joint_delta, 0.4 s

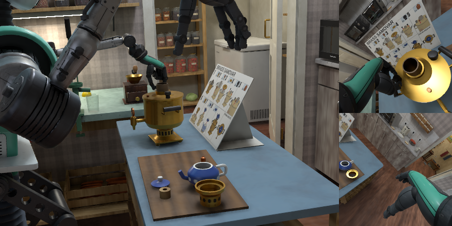R joints 0 82 57 106 89 -104 10, 366 -470 468, 1 0 -100, 100 1 1, 96, tips 15 -12 123, 21 106 124, 4 106 125, -13 107 122, -28 104 102. L joints 77 63 -64 76 76 -60 5, 620 408 218, 0 0 -100, -99 12 0, 10, tips 17 -30 124, 15 -67 125, 7 -44 68, -10 -42 60, -22 -41 55. Torso joints 264. Base. Camera -4 -1128 546, 39 88 -26, 91 -41 -5

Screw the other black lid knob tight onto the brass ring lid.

L500500500499500500500490t497489498i504512498m500500500r500500501l501500500 B500500500
